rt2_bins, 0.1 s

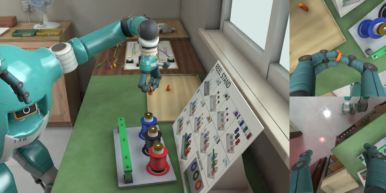R 379 -223 280, 0 0 -100, 0 100 0, 126, tips 0 -75 146, 12 74 147, -12 74 147. L 462 320 122, 1 0 -100, -2 -100 0, 0, tips 0 9 129, 12 -8 131, -12 -5 129. Base. Camera 1009 -551 628, -49 74 -46, 84 54 -2

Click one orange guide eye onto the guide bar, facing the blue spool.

0 128 128 128 128 128 128 0 128 128 128 128 128 128 128 128 128 127 109 129 128 130 119 255 128 128 128 128 128 128 128 128 128 128 128 128
